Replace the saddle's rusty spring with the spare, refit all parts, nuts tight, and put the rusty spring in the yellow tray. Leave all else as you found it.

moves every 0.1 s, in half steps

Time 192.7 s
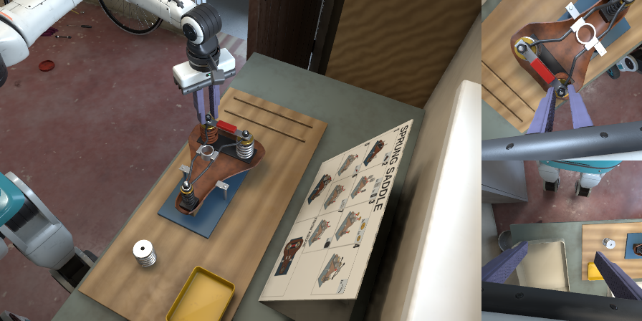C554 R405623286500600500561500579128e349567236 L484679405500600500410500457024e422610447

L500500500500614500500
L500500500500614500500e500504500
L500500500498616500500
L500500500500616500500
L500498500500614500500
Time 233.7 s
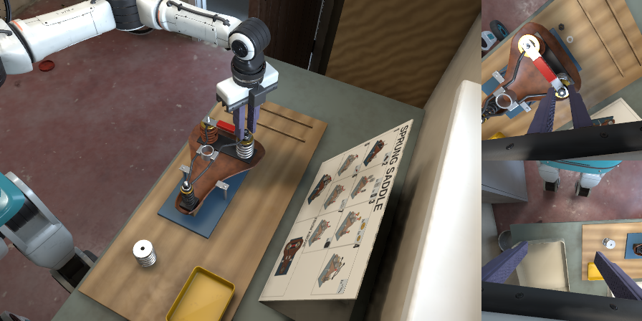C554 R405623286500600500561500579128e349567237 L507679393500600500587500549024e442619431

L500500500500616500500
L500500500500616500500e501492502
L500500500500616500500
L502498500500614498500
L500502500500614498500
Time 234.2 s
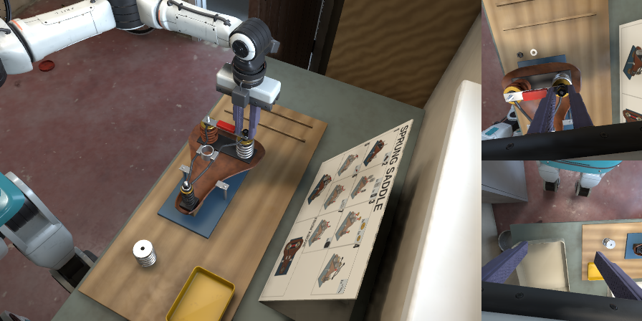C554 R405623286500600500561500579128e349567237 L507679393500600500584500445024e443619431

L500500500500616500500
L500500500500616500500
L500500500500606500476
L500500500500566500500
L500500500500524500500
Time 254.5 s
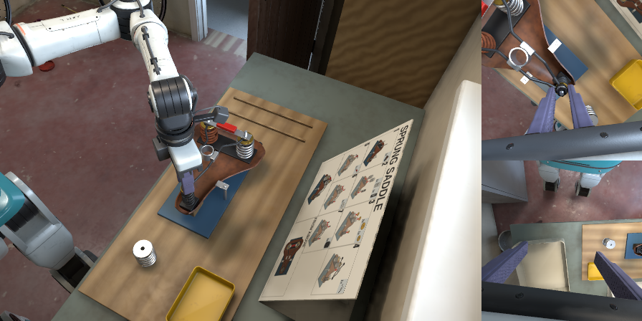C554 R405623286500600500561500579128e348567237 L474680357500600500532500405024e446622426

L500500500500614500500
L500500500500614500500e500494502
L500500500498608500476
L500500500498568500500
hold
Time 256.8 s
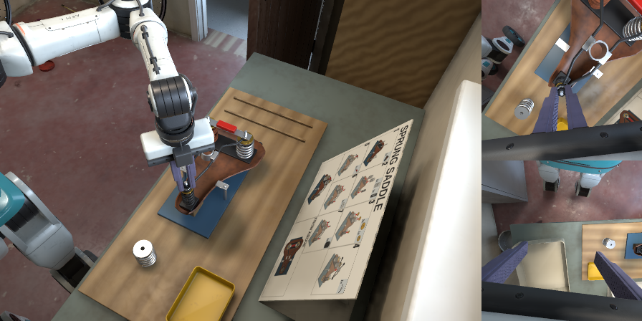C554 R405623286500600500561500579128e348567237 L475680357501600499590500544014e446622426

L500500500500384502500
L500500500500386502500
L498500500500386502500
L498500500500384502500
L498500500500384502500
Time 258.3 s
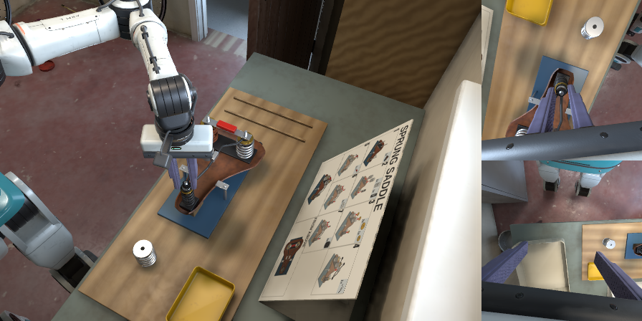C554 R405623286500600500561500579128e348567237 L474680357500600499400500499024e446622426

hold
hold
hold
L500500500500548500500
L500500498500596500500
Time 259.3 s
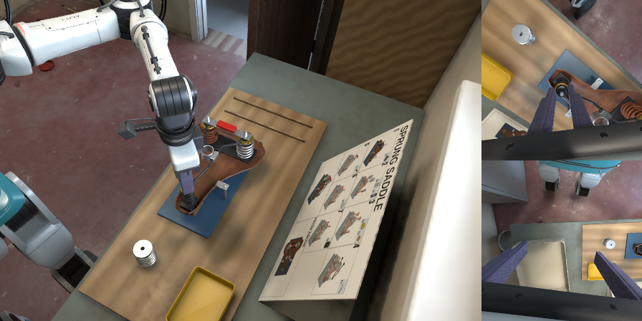C554 R405623286500600500561500579128e348566237 L474680357500600499476501597024e446622426

L500500500500614498500
L500500500500616500500
L500500500500616500500
L500500500500614500500
L500500500500614498500
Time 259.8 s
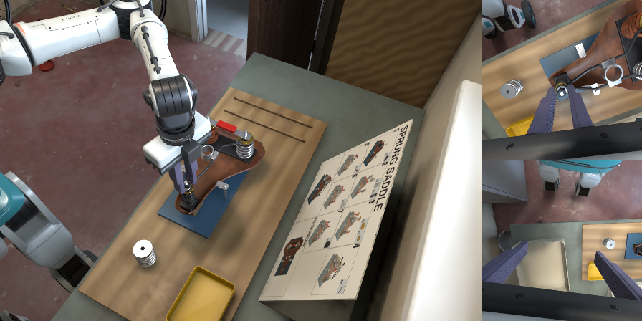C554 R405623286500600500561500579128e348566237 L474680357500600499575501566024e446622426

L500500500500616498500e500496502
L500500500500616500500
L500500500500614500500
L500500500500614498500
L500500500500616498500
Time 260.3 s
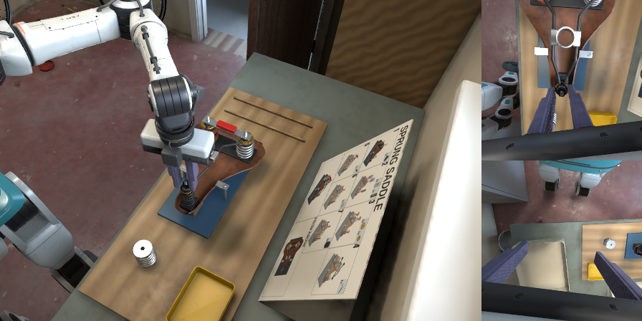C554 R405623286500600500561500579128e348566237 L474680357500600499593500464024e446622426

L500500500500616500500
L500500500500616500500
L500500500500616498500e499494504
L500500500500614498500
L500498500500614500500
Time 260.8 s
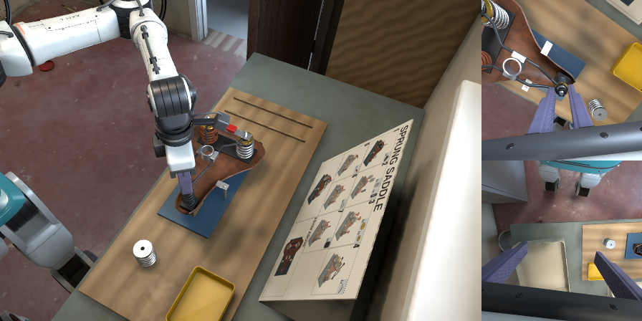C554 R405623286500600500561500579128e348567237 L474680357500600500511500401024e446622426

L500500500500616500500
L502500500500608500476
L500500500500566500500
L500500500500522500500
hold
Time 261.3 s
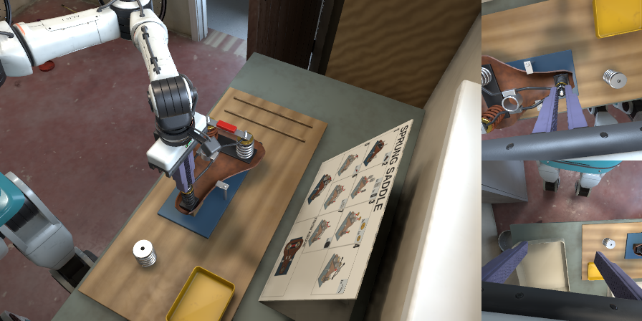C554 R405623286500600500561500579128e348567237 L474680357500600500451500413014e446622426

hold
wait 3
L500500500500452500500
L500500500500404500500
L500500500500386500500
L500500500500386500500
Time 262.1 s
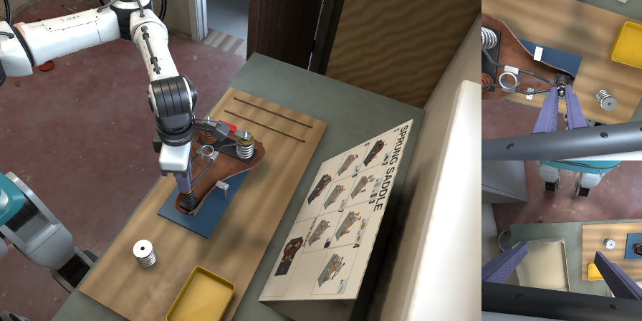C554 R405623286500600500561500579128e348567237 L474680357500600500506500400014e446622426

L500500500500386500500e500494502
L500500500500384500500
L500500500500384500500
L500500500500386500500
L500500500500386500500
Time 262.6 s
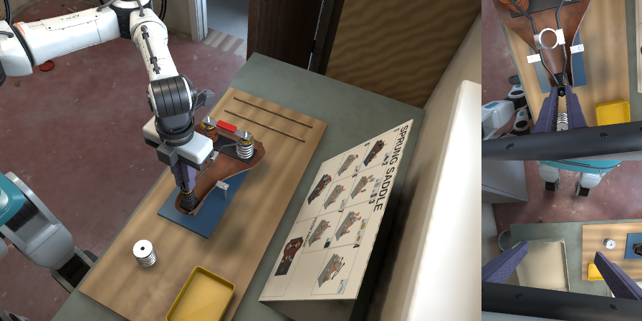C554 R405623286500600500561500579128e348567237 L474680357500600500591500459014e446622426

L500500500500384500500
L500500500500384502500
L500500500500384502500
L500500500500384500500
L500500500500386500500e499494504
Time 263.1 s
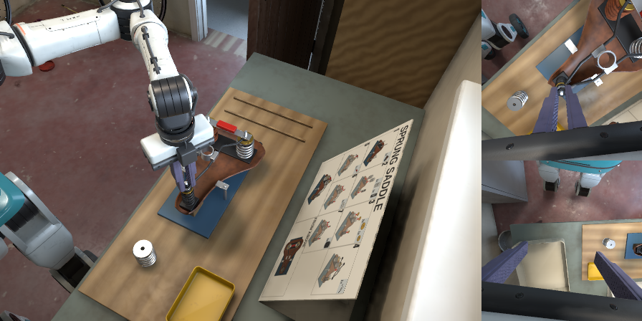C554 R405623286500600500561500579128e348567237 L475680357500600500578500562014e446623426

L500500500500386500500
L500500500500384500500
L500500500500384502500
L498500500500384502500
L498500500500386500500
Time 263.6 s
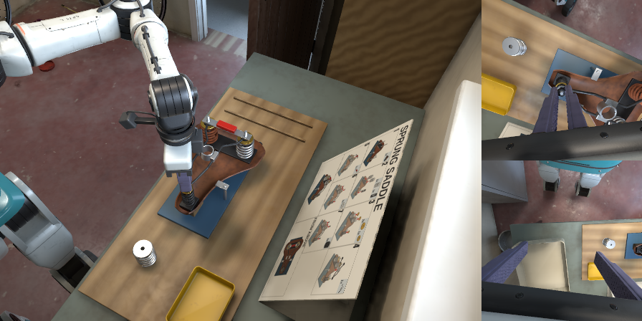C554 R405623286500600500561500579128e348567237 L475680357500600500481500598014e446622426

L498500500500386500500
L498500500500384500500
L500500500500384500500
L500500500500386500500e499494504
L500500500500394500510
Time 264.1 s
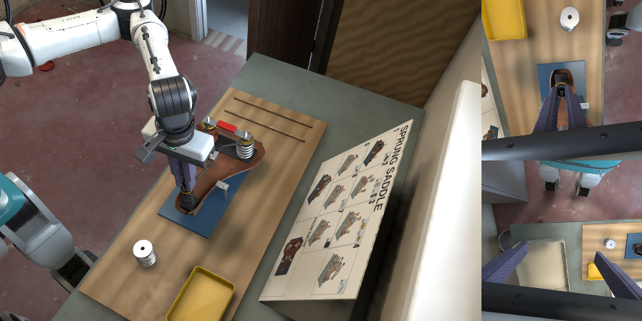C554 R405623286500600500561500579128e348567237 L475680357500600500404500529014e446622426

L500500500498432500500
hold
L500500500500496500500
hold
hold
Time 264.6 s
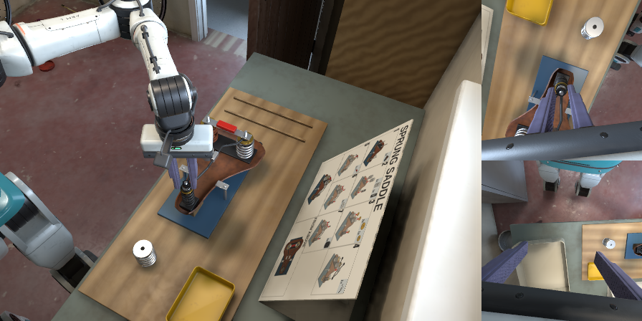C554 R405623286500600500561500579128e348567237 L474680357500600500400500499024e446622426

hold
hold
L500500500500550500500
L500500500500598500500
L500500500500614500500
L500500500500614500500
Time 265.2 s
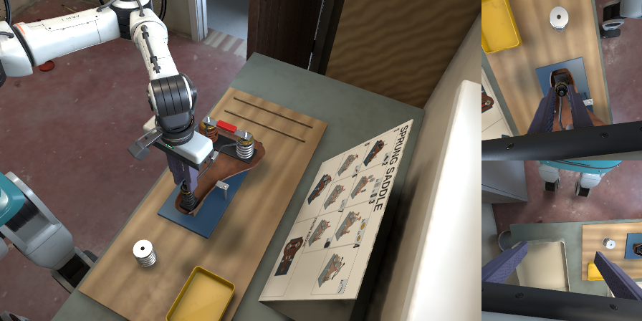C554 R405623286500600500561500579128e348567237 L475680357500600499422500563024e446622426

L500500500500616500500
L500500500500616500500
L500500500500614500500
L500500500500614498500
L500500500500616498500e500494502
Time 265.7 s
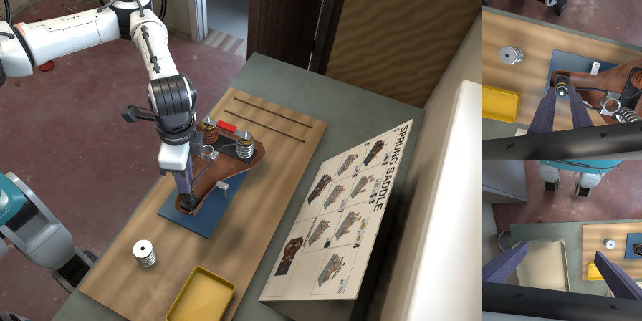C554 R405623286500600500561500579128e348567237 L475680357500600499508501600024e446623426

L500500500500616500500
L500500500500614500500
L500502500500614500500
L500500500500616498500
L500500500500616498500
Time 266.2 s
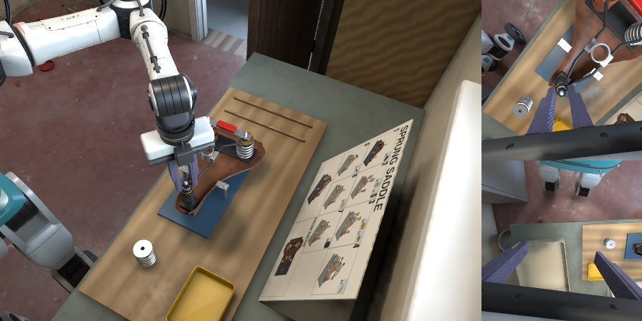C554 R405623286500600500561500579128e348567237 L474680357500600499596500528024e446622426

L500500500500616500500
L500500500500614500500
L500500500500614498500
L500500500500616498500e500496502
L500500500500616500500
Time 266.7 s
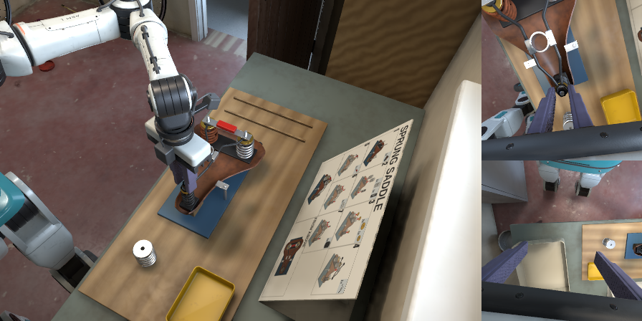C554 R405623286500600500561500579128e348567237 L474680357500600500569500428024e446622426

L500500500500614500500
L500500500500614500500
L500500500500616500500
L500500500500616500500
L500500500499608498476
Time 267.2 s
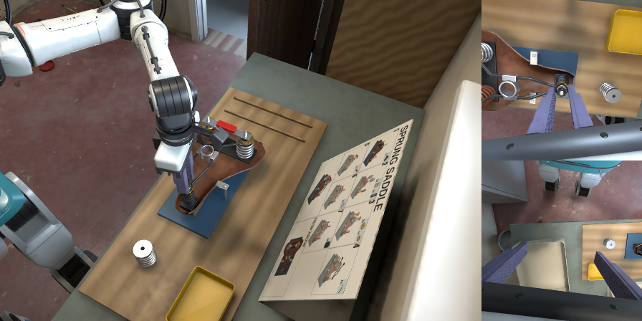C554 R405623286500600500561500579128e348567237 L474680357500600500468500405024e446622426

L500500500499566498500
L500500500500522500500
hold
hold
L500500500500500500500
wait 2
L500500500500452500500e500494502
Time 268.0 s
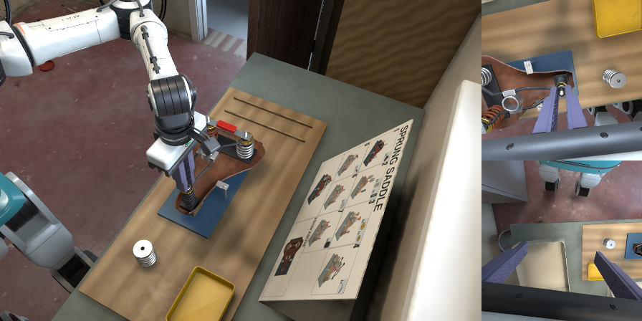C554 R405623286500600500561500579128e348567237 L474680357500600500451500413014e446622426

L500500500500404500500
L500500500500386500500
L500500500500384502500
L500500500500384502500
L500500500500386500500
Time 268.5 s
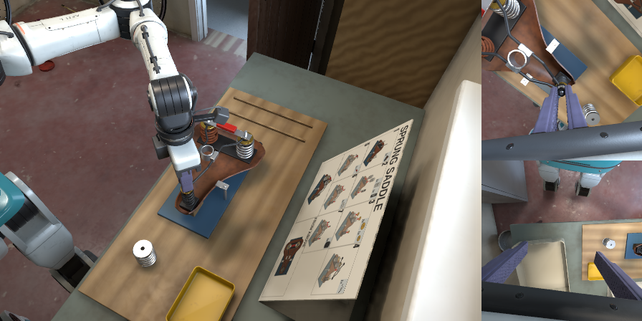C554 R405623286500600500561500579128e348566237 L474680357500600499538499407014e446622426

L500500500500386500500
L500500500500384500500
L500500500500384500500e502494499
L500500500500384502500
L500500502500384502500
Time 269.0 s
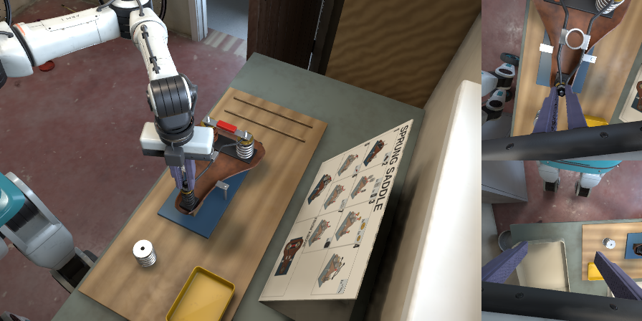C554 R405623286500600500561500579128e348567237 L475680357500600500600500501014e446622426

L500500502500386500500
L500500502500386502500
L500500500500384502500
L500500500500384500500
L498500500500384500500
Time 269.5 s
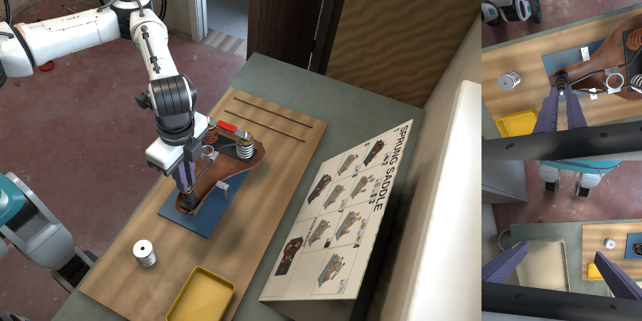C554 R405623286500600500561500579128e348567237 L475680357500600500554500584014e446622426

L498500500500386502500
L498500500500386502500
L498500500500384502500e500494502
L498500500500384502500
L498500500500386500500
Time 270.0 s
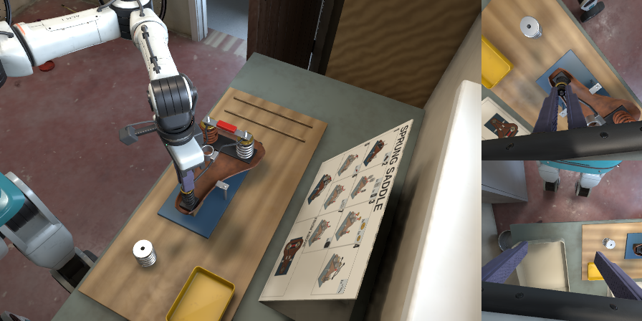C554 R405623286500600500561500579128e348567237 L475680357500600500441500581014e446622426

L498500500500386500500
L498500500498384501500
L498500500498392501510
L498500500500434500500
L500500500500476500500
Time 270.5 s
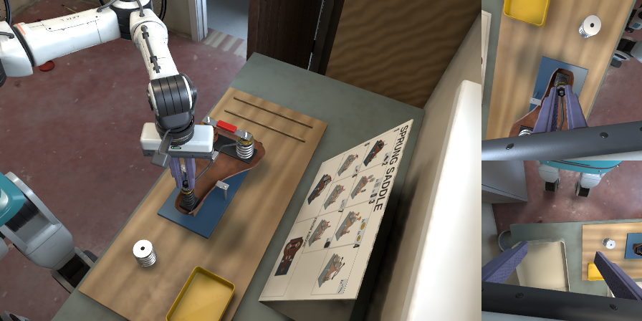C554 R405623286500600500561500579128e348567237 L474680357500600500400500501018e446622426

hold
hold
hold
L500500498500550500500
L500500498500598500500
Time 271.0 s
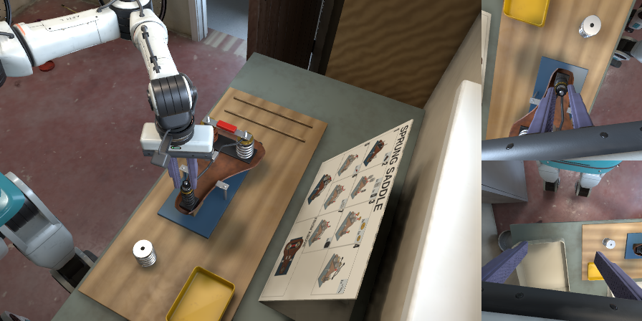C554 R405623286500600500561500579128e348567237 L474680357500600500401500514024e446622426

L500500500500614500500
L500500500500614500500e500494502
L500500500500614500500
L500498500500616498500
L500500500500616500500
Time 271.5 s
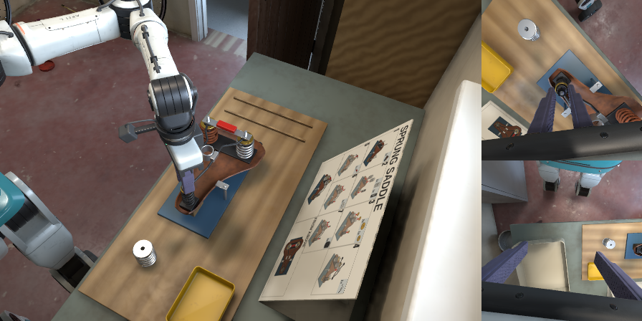C554 R405623286500600500561500579128e348566237 L474680357500600500466500594024e446622426

L500500500500616500500
L500500500500616500500
L500500500500614498500
L500500500500614498500
L500500500500616500500
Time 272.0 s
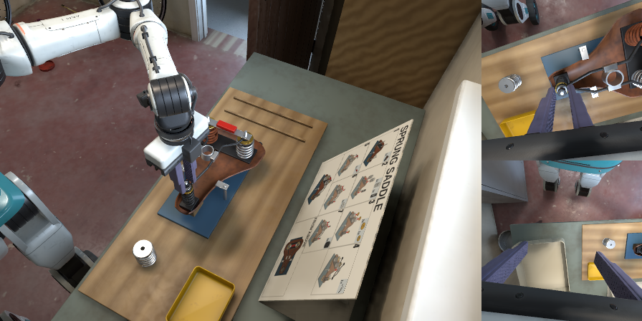C554 R405623286500600500561500579128e348567237 L474680357500600499568500574024e446622426

L500500500500616500500
L500500500500614500500e500496502
L500500502500614498500
L500500500500616498500
L500500500500616500500
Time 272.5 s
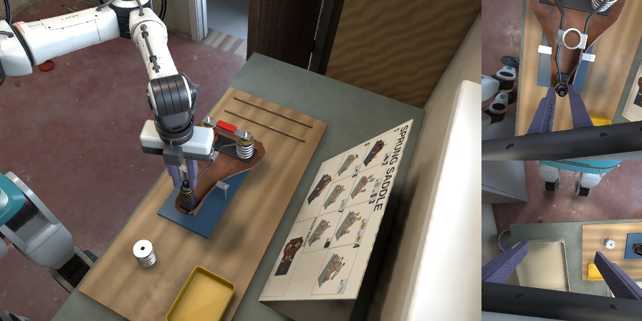C554 R405623286500600500561500579128e348566237 L474680357500600500597500474024e446622426

L500500500500614500500
L500500500500614500500
L500500500500616498500
L500500500500616498500e499494504
L500500500500616500500
